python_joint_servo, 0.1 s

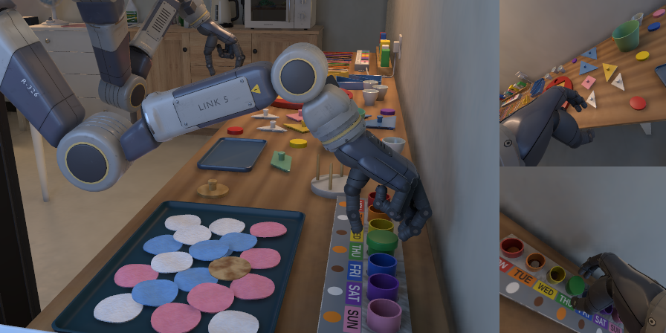R joints -7 44 6 66 -5 -72 1, 663 -161 65, 0 1 -100, 100 0 0, 46, tips 15 15 125, 24 77 126, 6 76 125, -10 42 57, -22 41 51. L joints 96 32 -23 107 43 -105 -30, 261 552 142, 0 0 -100, -94 -34 0, 45, tips 16 -17 124, 24 -77 126, 6 -77 125, -10 -41 66, -21 -39 59. Torso joints 546. Base. Camera 621 -814 384, -19 92 -35, 98 21 -1
right.servo_j([-0.128, 0.763, 0.110, 1.148, -0.086, -1.261, 0.026])
right.gripper.move(0.046)
right.move_thumb(0.015, 0.015, 0.125)
right.move_index(0.024, 0.077, 0.126)
right.move_middle(0.006, 0.076, 0.125)
right.move_ring(-0.010, 0.042, 0.057)
right.move_little(-0.022, 0.041, 0.051)
left.servo_j([1.683, 0.560, -0.397, 1.866, 0.753, -1.841, -0.532])
left.gripper.move(0.045)
left.move_thumb(0.016, -0.017, 0.124)
left.move_index(0.024, -0.077, 0.126)
left.move_middle(0.006, -0.077, 0.125)
left.move_ring(-0.010, -0.041, 0.066)
left.move_little(-0.021, -0.039, 0.059)
torso.move(0.546)
base.move(0.000, 0.000, 0.000)

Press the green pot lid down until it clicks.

right.servo_j([-0.141, 0.695, 0.105, 1.267, -0.093, -1.312, 0.032])
right.gripper.move(0.049)
right.move_index(0.024, 0.079, 0.126)
right.move_middle(0.006, 0.078, 0.125)
right.move_ring(-0.010, 0.040, 0.064)
right.move_little(-0.021, 0.039, 0.056)
left.move_ring(-0.010, -0.041, 0.065)
